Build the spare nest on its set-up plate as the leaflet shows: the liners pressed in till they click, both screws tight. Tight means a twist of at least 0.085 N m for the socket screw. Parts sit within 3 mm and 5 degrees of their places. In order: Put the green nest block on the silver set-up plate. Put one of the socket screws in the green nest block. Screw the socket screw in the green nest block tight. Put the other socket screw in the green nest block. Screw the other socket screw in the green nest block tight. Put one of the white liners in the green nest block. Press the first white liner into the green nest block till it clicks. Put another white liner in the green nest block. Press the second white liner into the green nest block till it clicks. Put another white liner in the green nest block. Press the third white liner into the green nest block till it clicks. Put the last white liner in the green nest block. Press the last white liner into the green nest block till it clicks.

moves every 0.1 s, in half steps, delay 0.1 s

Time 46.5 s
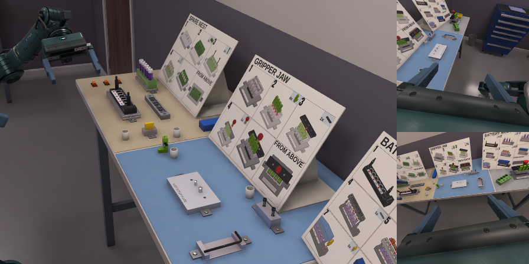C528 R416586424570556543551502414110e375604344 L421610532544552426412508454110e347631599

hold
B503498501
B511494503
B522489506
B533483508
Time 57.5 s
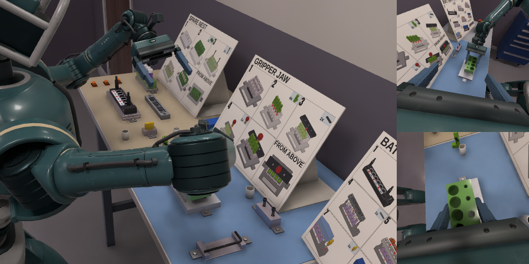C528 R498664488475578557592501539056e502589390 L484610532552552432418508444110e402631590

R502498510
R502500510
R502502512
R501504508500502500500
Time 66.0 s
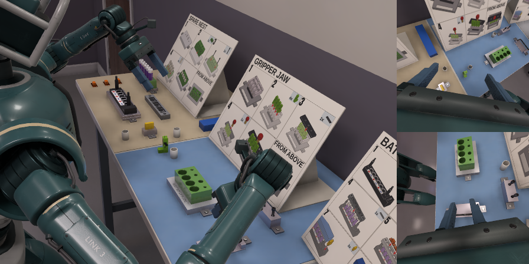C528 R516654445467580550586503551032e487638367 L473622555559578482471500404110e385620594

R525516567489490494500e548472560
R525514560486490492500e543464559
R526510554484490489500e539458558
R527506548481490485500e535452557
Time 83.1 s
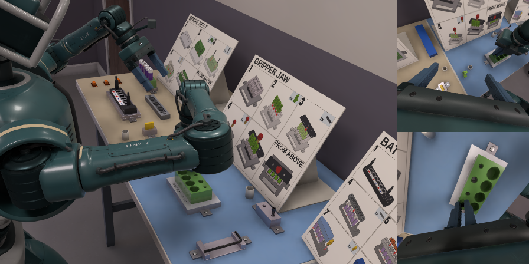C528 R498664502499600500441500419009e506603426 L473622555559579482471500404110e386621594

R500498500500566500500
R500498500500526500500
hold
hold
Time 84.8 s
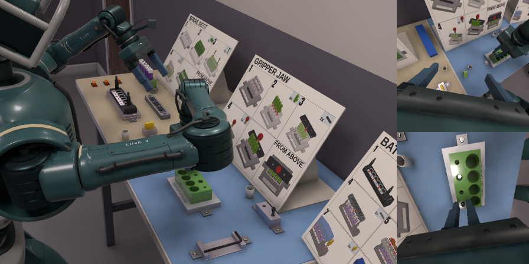C528 R498663502500600500416500446017e506602427 L473622555559578482471500404110e386621594

R500502500500390500500
R500502500500388500500
R500500500500388498500
R500500500500388498500
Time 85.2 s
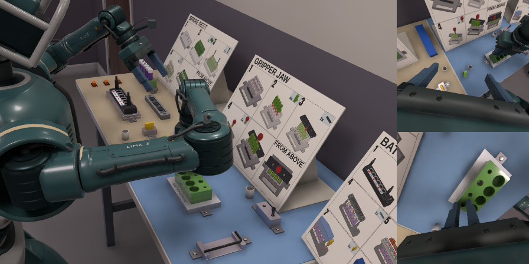C528 R498664502499600500481500402017e506604427 L473622555559578482471500404110e386621594

R500500500500388500500
R500500500500388500500e500500500
R500500500500388500500
R500500500500388500500
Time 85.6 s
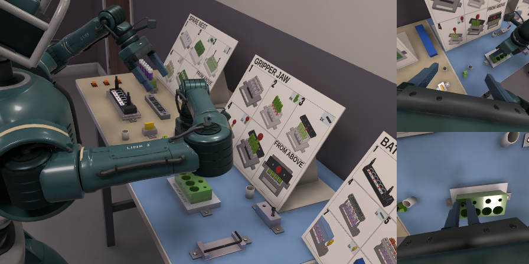C528 R498664502500600500559500419017e507605427 L473622555559578482471500404110e386621594

R500500500500388500500
R500500500502390500500
R500500500502390500500
R500500500500388500500
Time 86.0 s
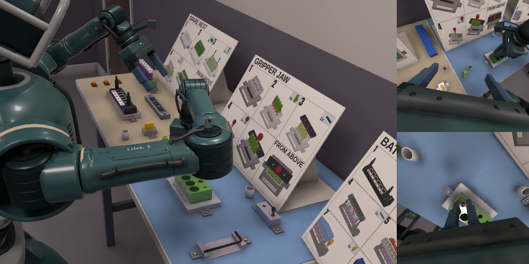C528 R498664502499600500599501487017e507606427 L473622555559578482471500404110e386621594

R500500500500388500500
R500500500500388500500
R500500498500390498500
R500500500500388498500
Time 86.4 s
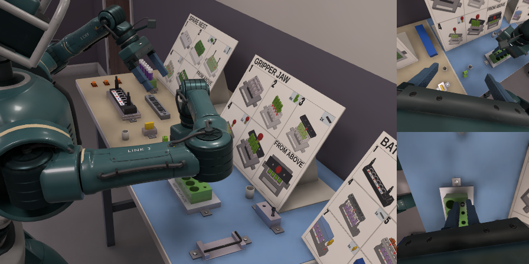C528 R498663502499600500577501564017e507607426 L473622555559578482471500404110e386621594

R500500500500388500500e500500500
R500500500500388500500
R500500500500390500500
R500500500500388500500
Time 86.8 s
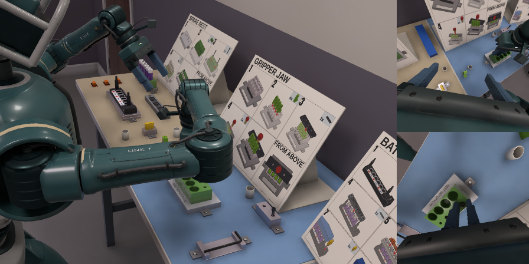C528 R498664502500600500505500600017e507608426 L473622555559578482471500404110e386620594

R502500500500388500500
R500500500500390500500
R500500500500388500500
R500500500500388500500
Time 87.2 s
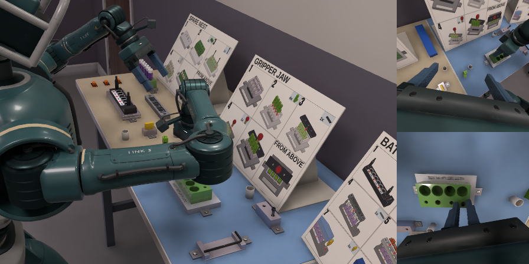C528 R498663502499600500430500571017e507609426 L473622555559578482471500404110e386620594

R500500500500390500500
R500500500500414500500
R500500500500458500500
R500500500500488500500
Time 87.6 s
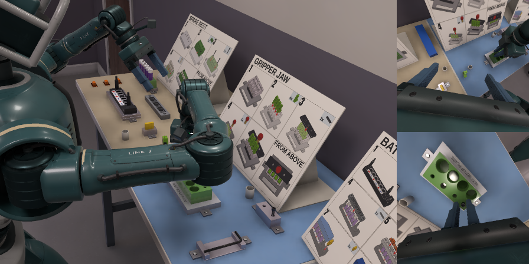C528 R498663502499600500401499511017e507609426 L473622555559578482471500404110e386620594

hold
R500500500500500500483
hold
hold
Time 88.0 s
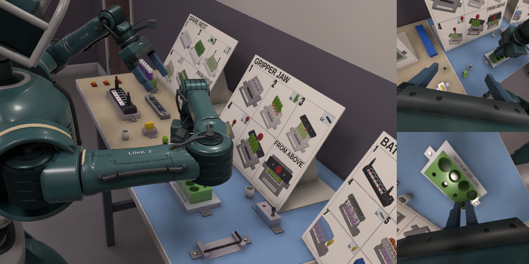C528 R498663502499600500400499509010e507609427 L473622555559578482471500404110e386620594

hold
R500500500500526500500
R500500500500568498500e500488498
R500500500500598500500
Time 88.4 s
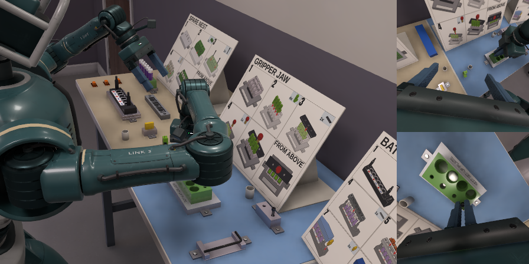C528 R498663502499600500403499523009e507609427 L473622555559578482471500404110e386620594

R500500500500610500500
R500500500500610500500
R500500500500612500500
R500500500500612500500
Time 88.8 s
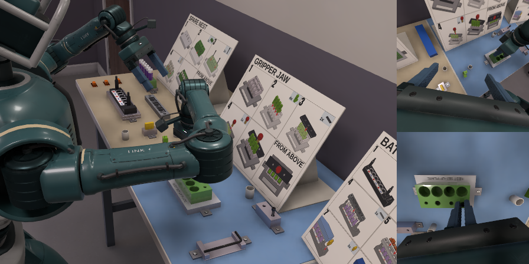C528 R498664502499600500448500585009e507608426 L473622555559578482471500404110e386621594

R500500500500612500500
R500500500500612500500
R500500500500612502500
R500500500500612502500
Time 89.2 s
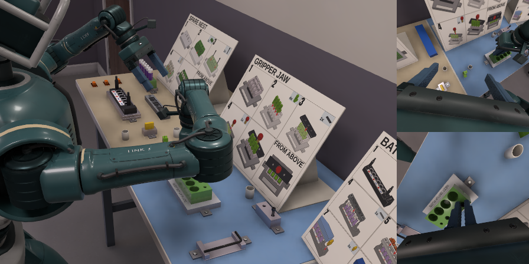C528 R498664502500600500528500596009e507607426 L473622555559578482471500404110e386621594

R500500500500612500500
R500500500500612500500
R500500500500612500500
R500500500500612500500
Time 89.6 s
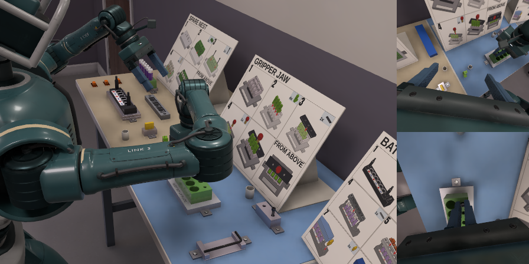C528 R498664502499600500589500545009e507607426 L473622555559578482471500404110e386621594

R500500500500612500500e500490498
R500500500500610502500
R500500500500612502500
R500498500500612500500
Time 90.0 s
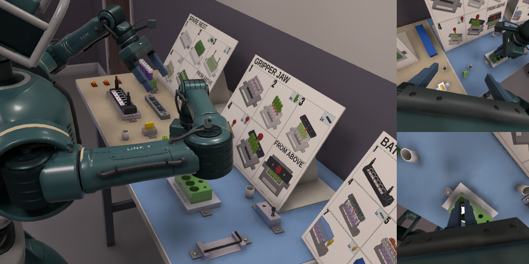C528 R498664502499600500594501465009e507606426 L473622555559578482471500404110e386621594

R500498500500610500500
R500498500500612500500
R500498500500612502500
R500498500500612502500
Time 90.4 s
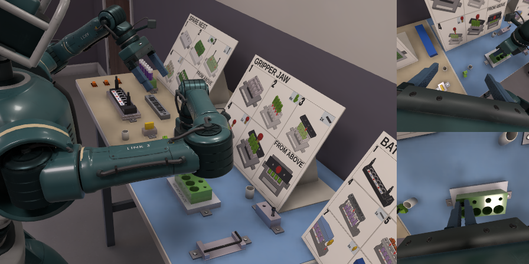C528 R498664502500600500538500408009e507605426 L473622555559579482471500404110e386621594

R500498500498612500500e498484500
R500498500498610500500
R500498500500610500500
R500498500500612500500
